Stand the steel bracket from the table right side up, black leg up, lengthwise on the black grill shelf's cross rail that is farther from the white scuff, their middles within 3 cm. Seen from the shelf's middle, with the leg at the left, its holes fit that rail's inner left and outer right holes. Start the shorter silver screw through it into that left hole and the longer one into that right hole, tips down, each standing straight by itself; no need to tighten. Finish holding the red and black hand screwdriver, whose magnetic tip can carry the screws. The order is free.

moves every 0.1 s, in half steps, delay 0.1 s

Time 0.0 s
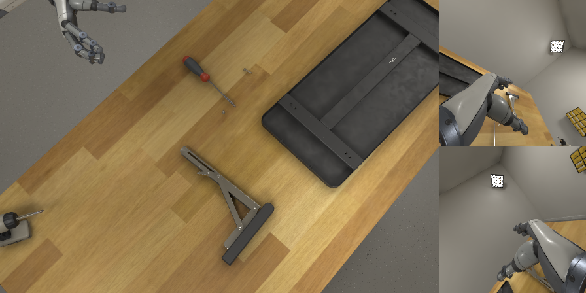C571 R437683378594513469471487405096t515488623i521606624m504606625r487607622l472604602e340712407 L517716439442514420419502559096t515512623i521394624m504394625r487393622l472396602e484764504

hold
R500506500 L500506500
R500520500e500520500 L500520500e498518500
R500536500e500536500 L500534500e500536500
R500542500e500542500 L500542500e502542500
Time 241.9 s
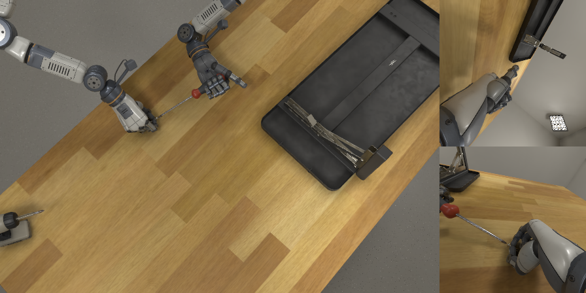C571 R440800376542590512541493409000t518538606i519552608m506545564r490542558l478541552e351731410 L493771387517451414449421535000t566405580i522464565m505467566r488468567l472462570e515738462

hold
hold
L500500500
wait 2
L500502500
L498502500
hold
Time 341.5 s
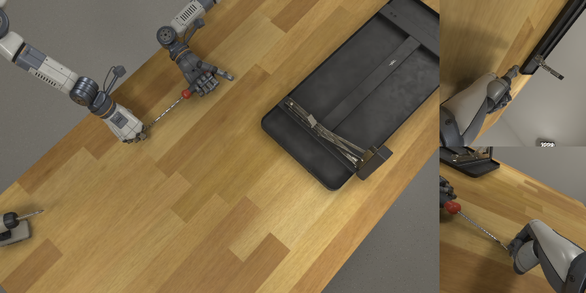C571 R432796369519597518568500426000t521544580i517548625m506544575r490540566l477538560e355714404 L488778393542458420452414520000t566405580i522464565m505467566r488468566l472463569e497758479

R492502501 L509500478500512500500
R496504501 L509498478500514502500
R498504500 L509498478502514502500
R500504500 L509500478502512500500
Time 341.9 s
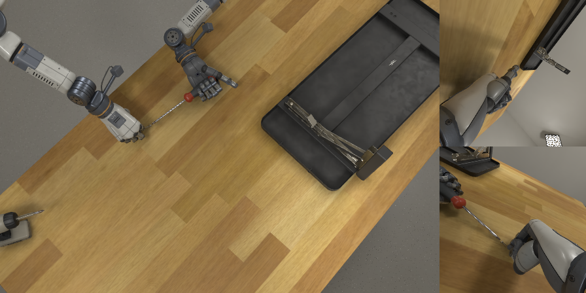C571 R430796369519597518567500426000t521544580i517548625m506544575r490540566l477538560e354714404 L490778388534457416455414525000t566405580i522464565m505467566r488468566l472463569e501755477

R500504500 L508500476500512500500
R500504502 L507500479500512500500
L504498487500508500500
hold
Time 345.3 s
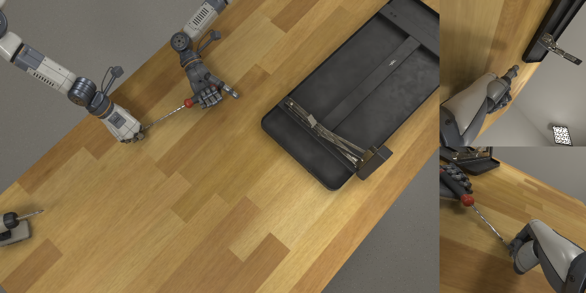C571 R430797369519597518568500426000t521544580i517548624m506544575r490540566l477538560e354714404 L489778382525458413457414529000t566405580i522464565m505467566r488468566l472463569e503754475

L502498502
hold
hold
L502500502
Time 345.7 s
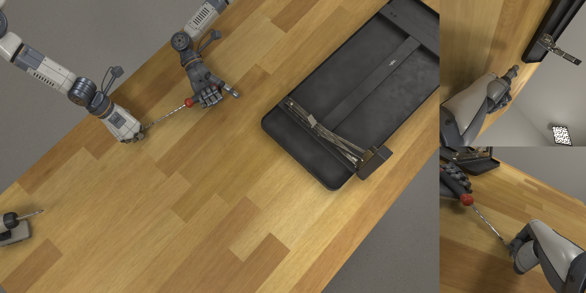C571 R430797369519597518568500426000t521544580i517548624m506544575r490540566l477538560e354714404 L489778382525458413457414529000t566405580i522464565m505467566r488468566l472463569e504753474

hold
hold
hold
R498492498 L504498501
R495482497 L509494503498500500500
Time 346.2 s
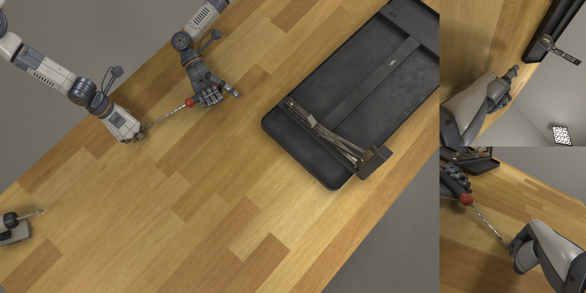C571 R430797369519597518568500426000t521544580i517548624m506544575r490540566l477538560e354714404 L490778382525458413457414529000t566405580i522464565m505467566r488468566l472463569e504753475

R495476497 L509494505498502498500
R496476499 L507492505497502496500
R496476499 L505488503497502494500
R495478497 L503480504496504490500
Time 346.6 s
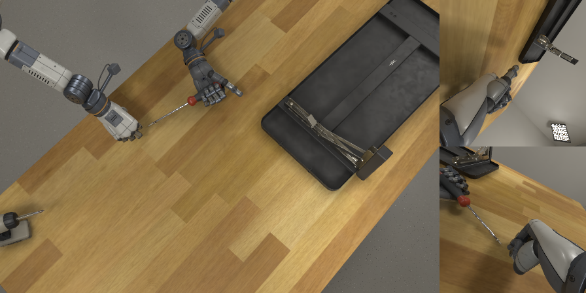C571 R429792369519597517567500426000t521544580i517548624m506544575r490540566l477538560e352711404 L491777383523456413456416531000t566405580i522464565m505467566r488468566l472463569e506751475

R496478499 L500474502496504487500
R496478499 L498470502493504485500
R493478497 L498466500493506483500
R494480499 L498466500495506481500
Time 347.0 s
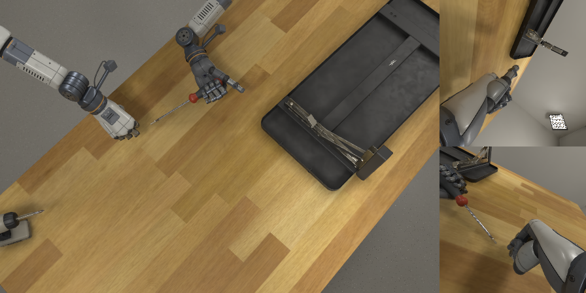C571 R428787368519597517567500426000t521544580i517548624m506544575r490540566l477538560e350708404 L491770383515450415448422536000t566405580i522464565m505467566r488468566l472463569e508749476

R498486500 L496464501493506481500
L496462503493506481500
L496462503492506479500
L496462501492506479500
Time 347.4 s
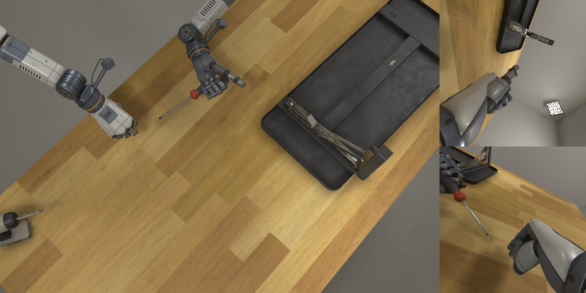C571 R428784368519597518568500426000t521544580i517548624m506544575r490540566l477538560e349707405 L490762384503445417439433542000t566405580i522464565m505467566r488468566l472463569e510746476

L493462497496508478500
L493462495498508476500
L491462493500508474500
L489464492502508473500
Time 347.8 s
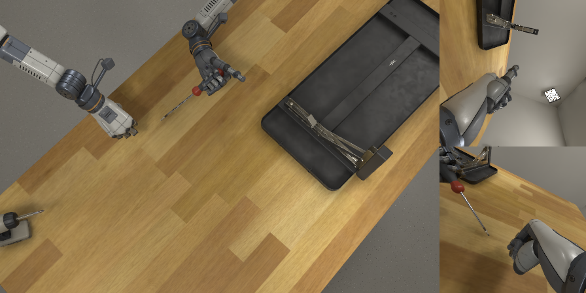C571 R428784368519597518567500426000t521544580i517548624m506544575r490540566l477538560e349707405 L487753383486444418430448548000t566405580i522464565m505467566r488468566l472463569e515740476

L488464490502508475500e518470489
L488466490502508475500e518468489
L488466490502508475500
L486466490502510475500
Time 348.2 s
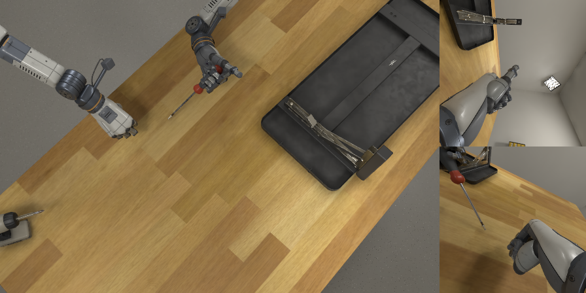C571 R428784368519597518567500426000t521544580i517548624m506544575r490540566l477538560e349707405 L485746381472449419424460551000t566405580i522464565m505467566r488468566l472463569e518735474

L486470488504508475500
L485476484508506474500
L485480482510504474500
L483482485510504474500
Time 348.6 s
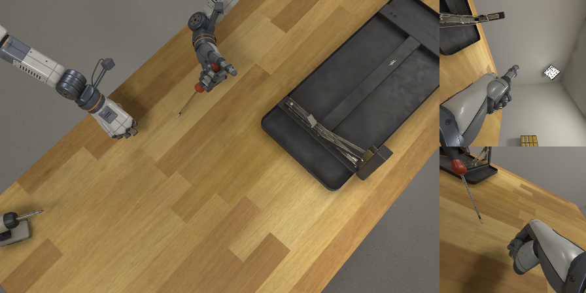C571 R428785368519597518567500426000t521544580i517548624m506544575r490540566l477538560e349707405 L481741378458459419421472554000t566405580i522464565m505467566r488468566l472463569e521729472

L483482485508504476500
L485482484508504476500
L487484482509504478500
L487488484511502478500
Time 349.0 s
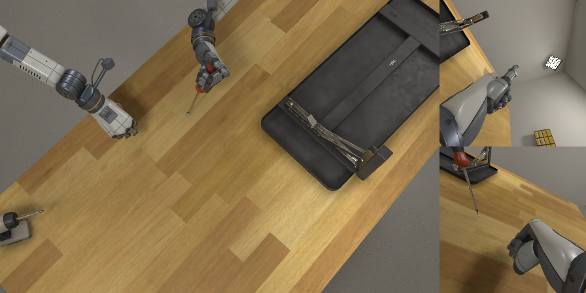C571 R428785368519597518568500426000t521544580i517548624m506544575r490540566l477538560e349707405 L477738374450474418418484555000t566405580i522464565m505467566r488468566l472463569e522726471

L487492484511500478500
L489496484509500480500
L489498484509500482500
L489498486509500482500
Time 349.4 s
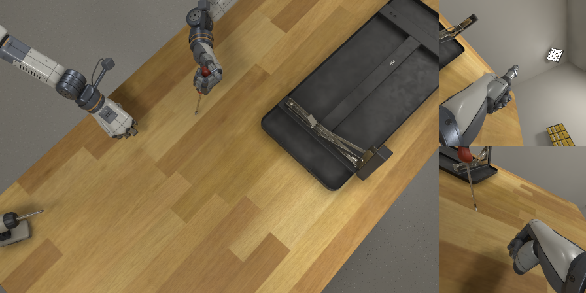C571 R428785368519597518567500426000t521544580i517548624m506544575r490540566l477538560e349707405 L475737370446488417417493555000t566405580i522464565m505467566r488468566l472463569e522724469

L492498487508500485500
L492500487508500487500
L492500487506500487500
L492498489506500487500
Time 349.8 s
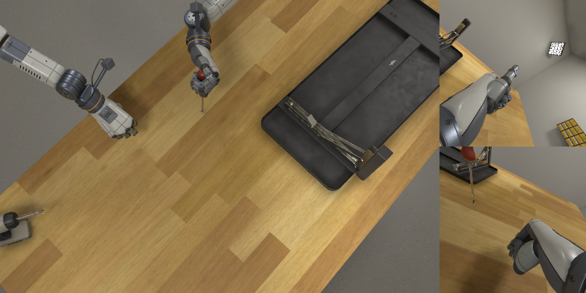C571 R428785368519597518567500426000t521544580i517548624m506544575r490540566l477538560e349707405 L472737367445500416416500555000t566405580i522464565m505467566r488468566l473463569e522725466

hold
L500498500502500498500
hold
L500500500
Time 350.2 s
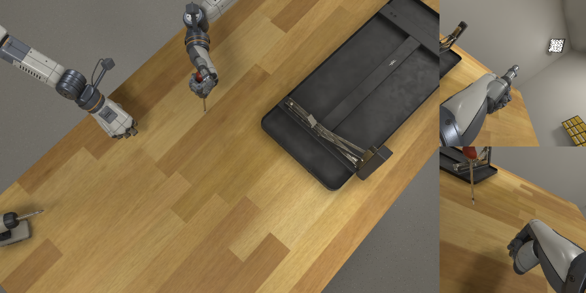C571 R428785368519597518567500426000t521544580i517548624m506544575r490540566l477538560e349707405 L472737366446503416416502554000t566405580i522464565m505467566r488468566l473463569e522725466

L500500500
L508496497
L515492495
L523488494
L527484493
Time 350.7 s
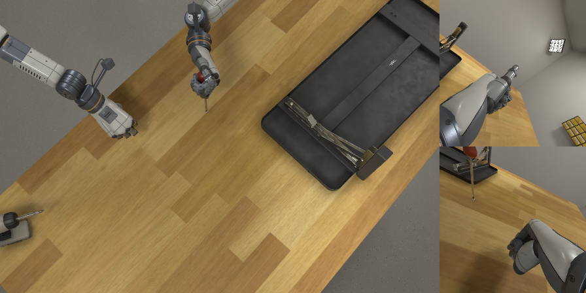C571 R428785368519597518567500426000t521544580i517548624m506544575r490540566l477538560e349707405 L474736366446503416416502555000t566405580i522464565m505467566r488468566l472463569e523722467

L533482491498502498500
L535480490
L541478489
L544476487
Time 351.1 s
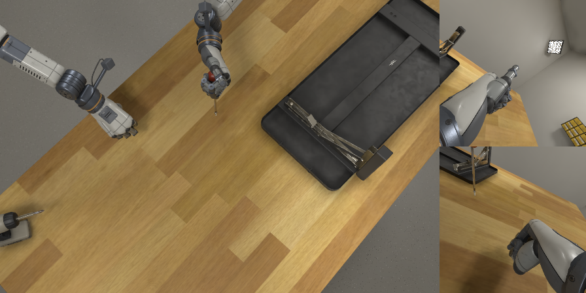C571 R428785368519597518567500426000t521544580i517548624m506544575r490540566l477538560e349707405 L480732364445503417417503555000t566405580i522464565m505467566r488468566l473463569e524717468

L548478486
R500500498 L550482486498502498500
R506498497 L554484483
R515494493499502496500 L558486482
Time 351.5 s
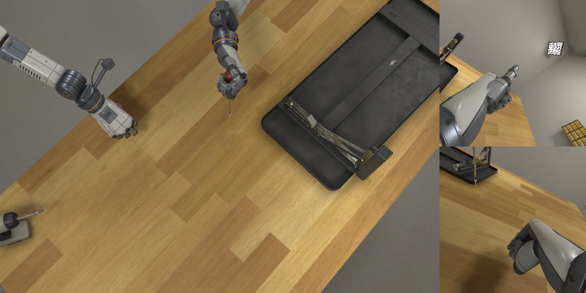C571 R428784368519597518567500426000t521544580i517548624m506544575r490540566l477538560e349707405 L491728361444502417417504556000t566405580i522464565m505467566r488468566l473463569e526709470

R523490490501504494500 L558490482498500500500
R529486489501504494500 L560492480
R532484487501504492500 L562494480498502498500
R534484484500504490500 L562492480
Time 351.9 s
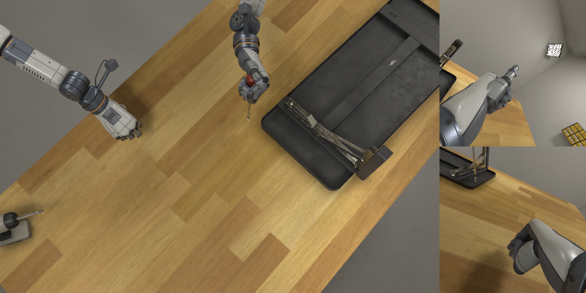C571 R432782366523596518566498425000t521544580i517548624m506544575r490540566l477538560e352707404 L504725357444501417418504556000t566405580i522464565m505467566r488468566l473463569e526707470

R538482484500504490500 L560492480498500500500
R542480483500506490500 L560492480498500500500
R544480483500506488500 L558494482498500498500
R543482481500506488500 L556494483498500498500
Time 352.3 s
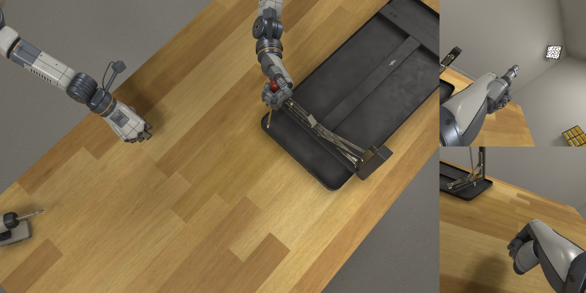C571 R441778363531594517563494422000t521544580i517548624m506544575r490540566l477538560e357709403 L517724352443500418418506557000t566405580i522464565m505467566r488468566l473463569e526710469

R543480481500506490500 L554494483
R542482483502506489500 L552494483500502500500
R540482483502506489500 L548496484498502500500
R536484484500504490500 L542496485
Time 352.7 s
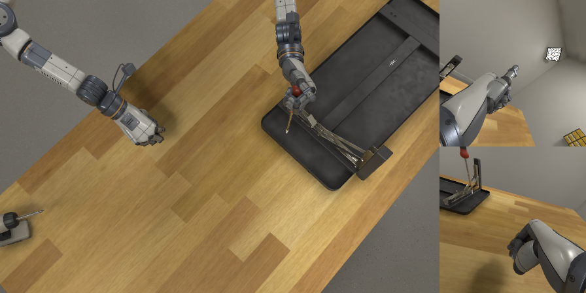C571 R452774358540590517558489419000t521544580i517548624m506544575r490540566l477538560e365712403 L530722348442500419419507558000t566405580i522464565m505467566r488468566l473463569e525714464

R532486485498504490500 L535496488
R530486487499504492500 L531496491
R525488490501504494500 L525496492
R517492493 L519496493500500498500
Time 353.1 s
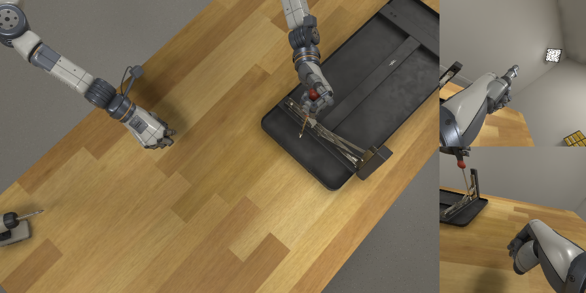C571 R460770355547587515555485418000t521544580i517548624m506544575r490540566l477538560e370714403 L538722346442499419419508558000t566405580i522464565m505467566r488468566l473463569e524714460

R508496497500502498500 L512498496
L504500499500500500500
R500500500
hold
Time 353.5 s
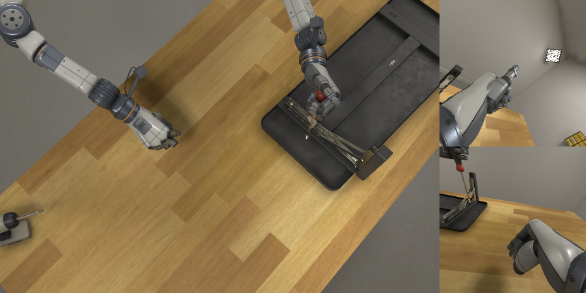C571 R461769354548587515554485417000t521544580i517548624m506544575r490540566l477538560e371714403 L540721345441499419419508558000t566405580i522464565m505467566r488468566l473463569e524714458

hold
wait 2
Re500502498 Le500502500
hold
Re498502498 Le502504502
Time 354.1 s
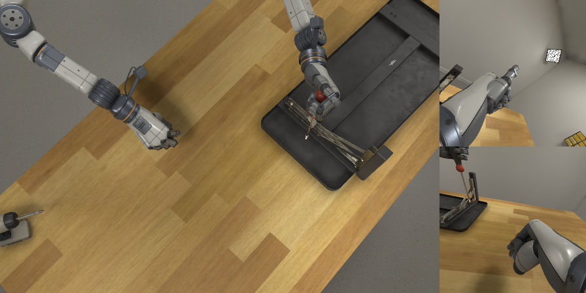C571 R461770354548587515554485417000t521544580i517548624m506544575r490540566l477538560e371714403 L540722345441499419419508558000t566405580i522464565m505467566r488468566l473463569e524715459

hold
Re498502498 Le502506502
hold
Re496506499 Le502508502
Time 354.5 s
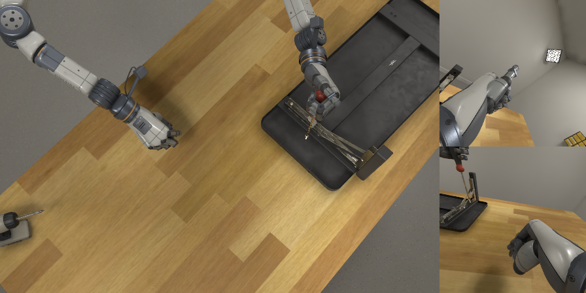C571 R461770354548587515554484417000t521544580i517548624m506544575r490540566l477538560e371715403 L540721345441499419419508558000t566405580i522464565m505467566r488468566l473463569e524716459

R500498500
Re496506499 Le502510502
Re496506499 Le502512502
Re496508499 Le502514502
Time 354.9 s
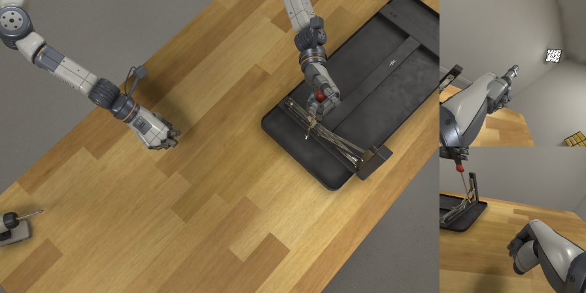C571 R461769354548587515554484417000t521544580i517548624m506544575r490540566l477538560e370716403 L540721345441499419419508558000t566405580i522464565m505467566r488468566l473463569e524717459

Re498506498 Le502510502
Re498506498 Le502510502
Re498508498 Le500512502
Re496508499 Le500514502
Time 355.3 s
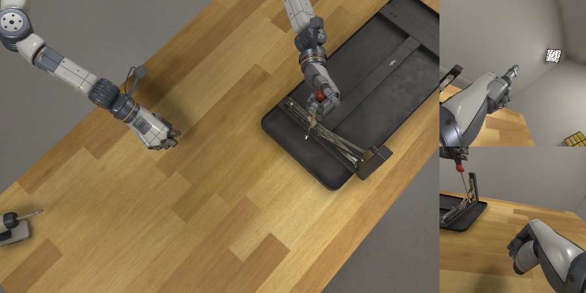C571 R461770354548587515554485417000t521544580i517548624m506544575r490540566l477538560e369718402 L540721345441499419419508558000t566405580i522464565m505467566r488468566l473463569e525721460

Re496510499 Le500512502
Re496510499 Le502512502
Re498508498 Le502514502
hold
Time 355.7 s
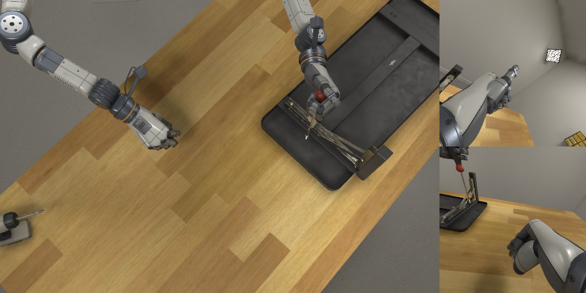C571 R461769354548586515553484417000t521544580i517548624m506544575r490540566l477538560e369719402 L540721345441499419419508558000t566405580i522464565m505467566r488468566l473463569e525723460

Re498510500 Le500514502
Re496514501 Le500516502
Re496512501 Le500516502
Re498508500 Le500512502
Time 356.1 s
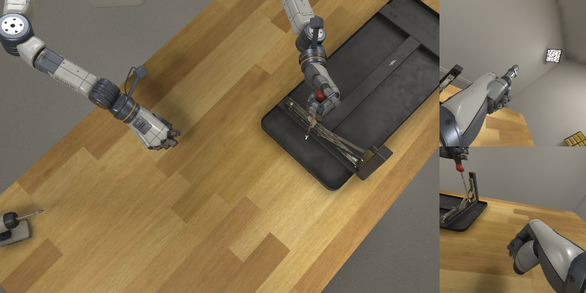C571 R461770354548586515553485417000t521544580i517548624m506544575r490540566l477538560e368722402 L540721345441499419419508558000t566405580i522464565m505467566r488468566l473463569e525726460

Re498510500 Le500512500
Re498510500 Le502514502
Re498510500 Le502512500
Re498510500 Le500506500
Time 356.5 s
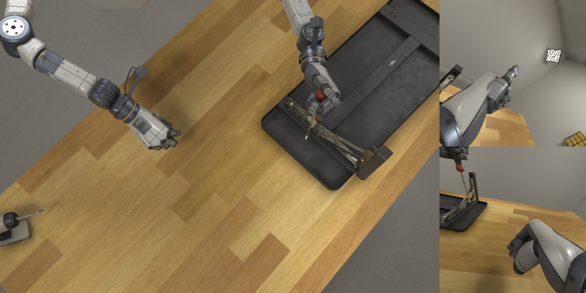C571 R461769354548587515553484417000t521544580i517548624m506544575r490540566l477538560e368724402 L540721345442499419419508558000t566405580i522464565m505467566r488468566l473463569e525730460

R500500500e498508500 L498500502e502502502
Re500508502 Le502502500
Re500508500 L500502500e500502498
Re500508500 Le500502498
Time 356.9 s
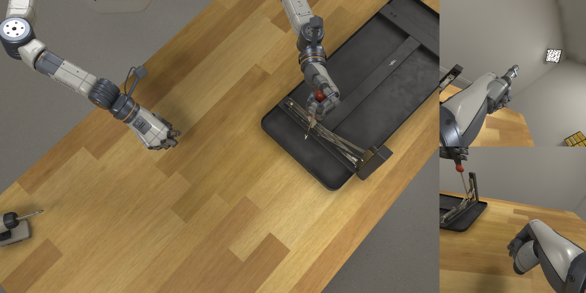C571 R461770354548586515553485417000t521544580i517548624m506544575r490540566l477538560e367726402 L540721345442499419419508558000t566405580i522464565m505467566r488468566l473463569e525730461

R500500500e500506500 Le500500498
Re500506500 Le498502498
hold
Re500504500 Le500500498
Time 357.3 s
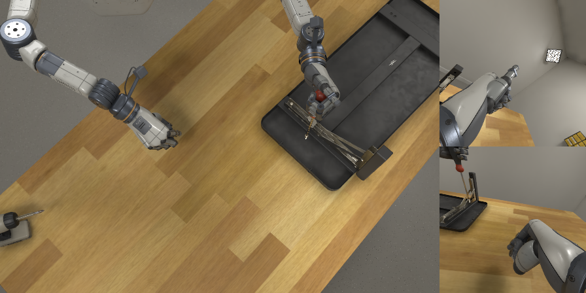C571 R461769354548586515553484417000t521544580i517548624m506544575r490540566l477538560e367727403 L540721345441499419419508558000t566405580i522464565m505467566r488468566l473463569e525730461

Re500504500 Le500500500
hold
hold
hold
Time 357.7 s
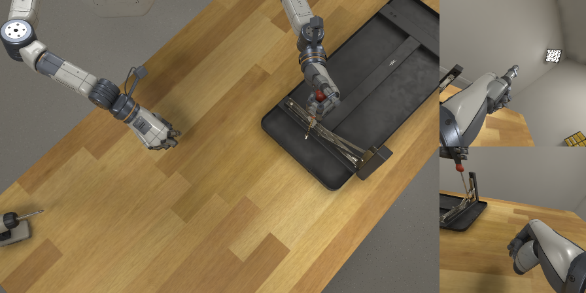C571 R461770354548586515554485417000t521544580i517548624m506544575r490540566l477538560e367728403 L540721345442499419419508558000t566405580i522464565m505467566r488468566l473463569e525730461

hold
L509502503500498500500
L517502503500496500500
L523502506500492500500
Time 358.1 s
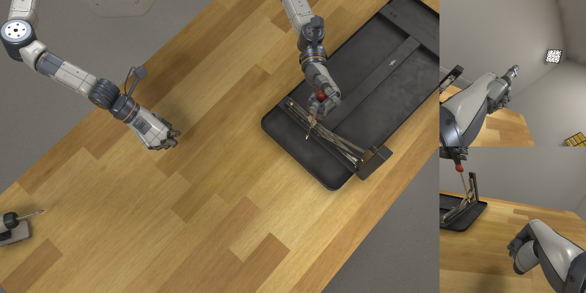C571 R461769354548586515553484417000t521544580i517548624m506544575r490540566l477538560e367728403 L541721345442499418418508557000t566405580i522464565m505467566r488468566l473463569e525730461

L527500506498490500500
L532500507498490500500
L536502506498488500500
L538502508498486500500
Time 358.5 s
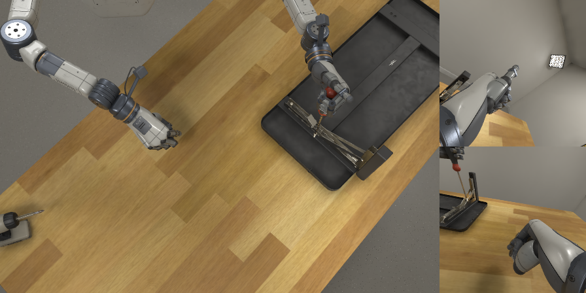C571 R461770354548586515553484417000t521544580i517548624m506544575r490540566l477538560e367728403 L549722346450497414414509550000t566405580i522464565m505467566r488468566l473463569e525731461

L540502510498486500500
L542502507498486500500
L541502503498486500500
L536504496498486500500
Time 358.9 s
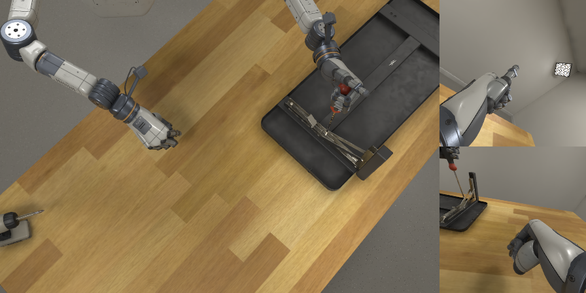C571 R461770354548586515553484417000t521544580i517548624m506544575r490540566l477538560e367728403 L557722348458496409410509542000t566405580i522464565m505467566r488468566l473463569e525732461

L533508491498488500500
L532510485496490503500
L532510483496490503500
L528512483496490503500
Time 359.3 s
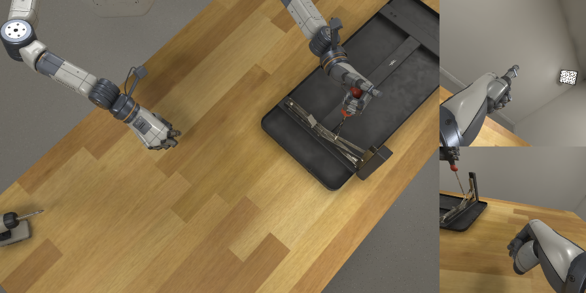C571 R461770354548586515553484417000t521544580i517548624m506544575r490540566l477538560e367728403 L565724345466493406406509533000t566405580i522464565m505467566r488468566l473463569e524734456

L524512484498490502500
L520512485
L516510487498496500500
L514510489498496502500
